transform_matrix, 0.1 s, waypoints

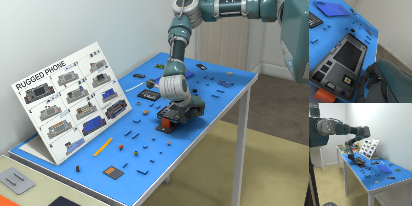R 387 -81 25, -2 -4 -100, -54 -84 4, 0, tips 17 40 106, 20 51 107, 6 43 71, -10 40 63, -21 39 57. Base. Camera 422 1121 799, 6 -86 -50, -100 -5 -3
matrix: 0.840 -0.542 -0.020 0.387 -0.542 -0.840 -0.035 -0.081 0.002 0.040 -0.999 0.025; gripper: 0.000; thumb: 0.017 0.040 0.106; index: 0.020 0.051 0.107; middle: 0.006 0.043 0.071; ring: -0.010 0.040 0.063; little: -0.021 0.039 0.057
base: 0.000 0.000 0.000

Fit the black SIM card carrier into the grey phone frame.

matrix: 0.840 -0.542 -0.021 0.383 -0.542 -0.839 -0.035 -0.078 0.001 0.041 -0.999 0.039; thumb: 0.018 0.042 0.105; index: 0.020 0.048 0.106; middle: 0.006 0.043 0.068; ring: -0.010 0.040 0.060; little: -0.021 0.039 0.055
